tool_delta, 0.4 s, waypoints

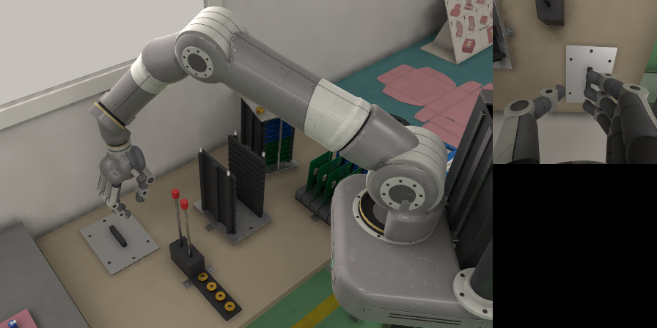R -298 914 891, 0 100 -2, -78 -1 -63, 32, tips 0 -29 176, 30 27 178, 0 26 178, -30 27 178. Base. Camera 1826, 1 66 75, 100 -1 0

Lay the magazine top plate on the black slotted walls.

R475546586501498500500t500500500i500500500m500500500r500500500 B500500500
